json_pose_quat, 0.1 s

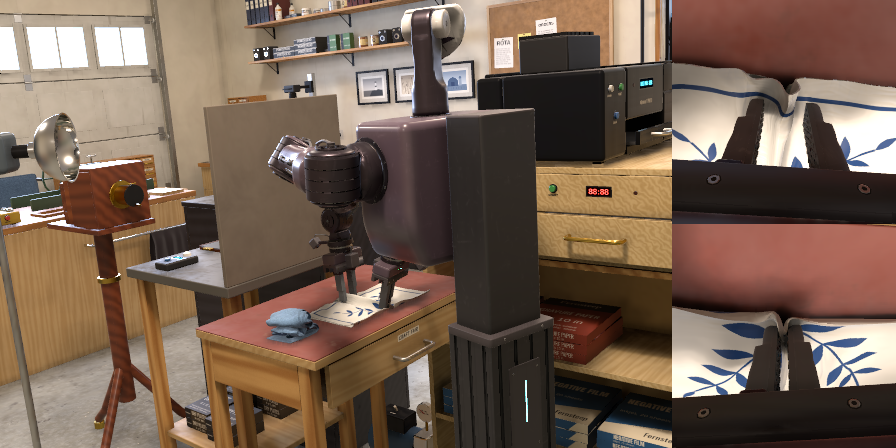R 399 -103 816, 24 11 -96, -40 92 0, 6. L 518 -69 823, -9 -2 -100, 26 -96 0, 31. Base. Camera -1012 896 1372, 83 -52 -19, -54 -84 -8
{"right": {"position": [0.399, -0.103, 0.816], "rotation": [0.131, -0.204, 0.970, 0.027], "gripper": 0.006}, "left": {"position": [0.518, -0.069, 0.823], "rotation": [0.005, 0.990, 0.134, -0.044], "gripper": 0.031}, "base": [0.000, 0.000, 0.000]}

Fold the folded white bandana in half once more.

{"right": {"position": [0.398, -0.104, 0.812], "rotation": [0.129, -0.204, 0.970, 0.027], "gripper": 0.007}, "left": {"position": [0.518, -0.072, 0.821], "rotation": [0.005, 0.990, 0.134, -0.045]}}
